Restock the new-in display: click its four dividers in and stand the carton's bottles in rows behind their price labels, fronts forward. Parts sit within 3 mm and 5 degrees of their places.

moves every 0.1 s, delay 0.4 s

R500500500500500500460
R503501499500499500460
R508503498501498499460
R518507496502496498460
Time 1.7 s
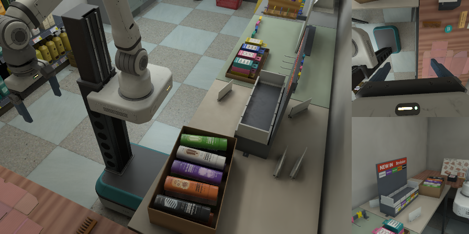C545 R402632391499600500462499407110e444556472

R529511494502494497460
R540516493503492496460
R548519493504490495460
R553521492505489495464
R555521492505488495500
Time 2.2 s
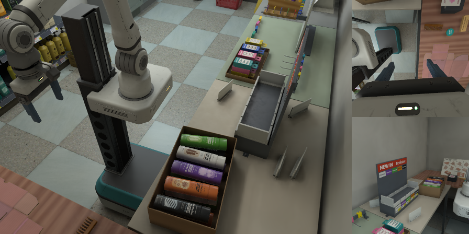C545 R409635389502600502467502406080e445556471

R555521494504488495500
R555520495504488495500
R555520497504488495500
R555520497504488495500
R555520498504488495500
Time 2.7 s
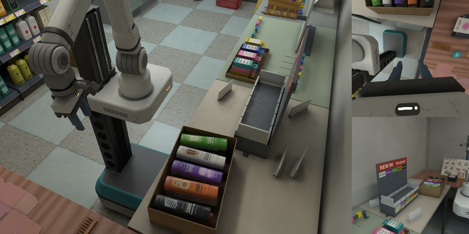C545 R436645386508599511487512402035e448557466

R555520499504488495500
R556520500504488496500
R555520501503488496500
R555520501503488496500
R554520502503489496500
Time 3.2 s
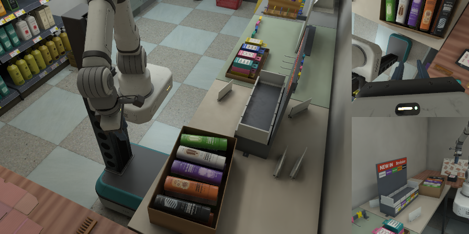C545 R464656385512597521509520402035e454560457

R555520502503489496500
R555519503502489496500
R555519504502489496500
R554520505501489496500
R554521505501490496500
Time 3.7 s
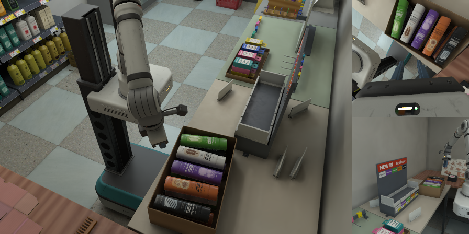C545 R493666386513595529531524408035e464565447

R554521505501490496500
R554520506501490496500
R554520507500490496500
R554521508500490496500
R554521508500490495500
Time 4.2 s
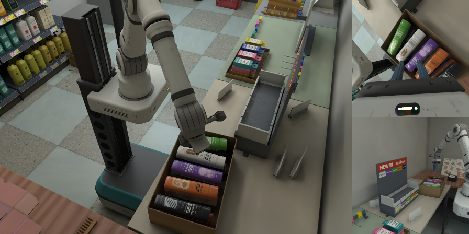C545 R521677388512593534549524417035e479572438

R553522508500490495500
R553521509499491495500
R553521511499491495500
R553521512499491495500
R553522512499491494500
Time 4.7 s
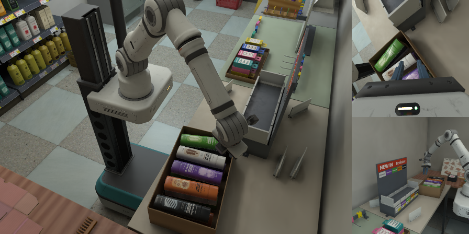C545 R549688392512592537566521427035e495583433

R553522513498491494500
R553522514498491494500
R553521514498491493500
R549521514498491493500
R544520514497492493500
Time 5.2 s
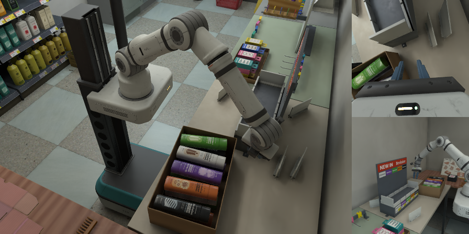C545 R576699399513592537578513439035e512597432

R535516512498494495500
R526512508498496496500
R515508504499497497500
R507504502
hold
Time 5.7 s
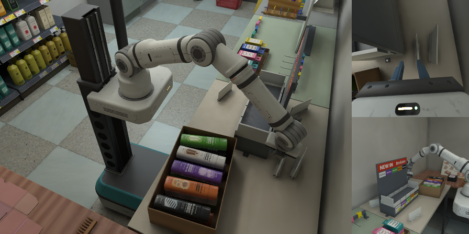C545 R600709406517592536587503451035e525611435

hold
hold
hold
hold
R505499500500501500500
